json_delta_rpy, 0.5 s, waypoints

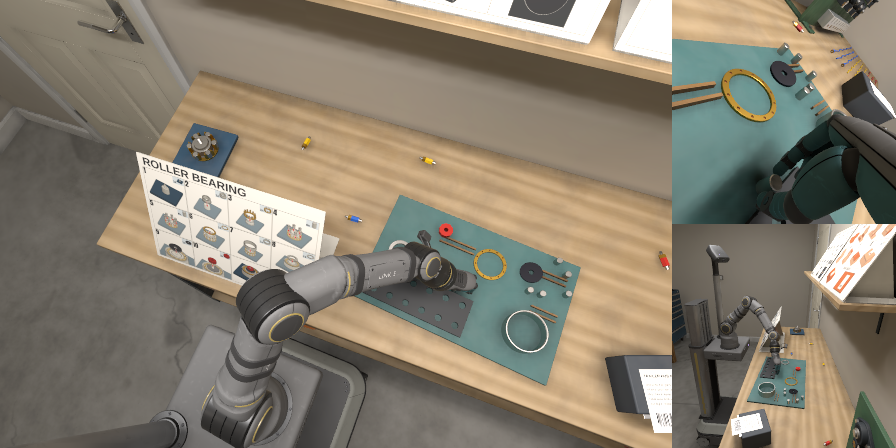R 460 -317 912, 0 0 -100, 20 -98 0, 10, tips 13 23 105, 13 54 106, 5 37 62. Base. Camera 177 -189 1871, 32 18 -93, 37 -93 -5

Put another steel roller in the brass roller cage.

{"arm": {"position": {"x": 0.1, "y": 0.0, "z": 0.2}, "grip": 0.00, "thumb": {"thumb_x": 0.0, "thumb_y": 5.7, "thumb_z": 0.0}, "index": {"index_x": 0.0, "index_y": -6.0, "index_z": -0.3}, "middle": {"middle_x": 0.0, "middle_y": 0.0, "middle_z": 0.2}}}
